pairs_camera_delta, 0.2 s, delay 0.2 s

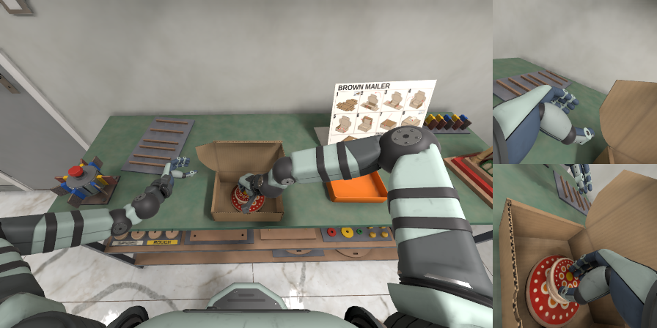R 1 107 692, 0 62 78, -56 -65 51, 30, tips 13 18 104, 18 60 105, 3 61 105, -10 61 102. L -197 7 675, 76 -22 62, 59 63 -50, 49, tips 12 -9 104, 17 -69 105, 3 -70 105, -11 -70 102. Base. Head 0 52. Camera 1466, 0 -61 -79

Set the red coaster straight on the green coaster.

R: position x=+1 y=+1 z=-1 grip=+1 thumb thumb_x=+0 thumb_y=+0 thumb_z=+0 middle middle_x=+0 middle_y=+0 middle_z=+0 ring ring_x=+0 ring_y=+0 ring_z=+0 | L: position x=+2 y=+1 z=+1 grip=-1 thumb thumb_x=+0 thumb_y=+0 thumb_z=+0 index index_x=+0 index_y=+1 index_z=+0 ring ring_x=+0 ring_y=+0 ring_z=+0 | base forward=+0 left=+0 turn_left=+0.0 | head pan=+0.0 tilt=-0.1
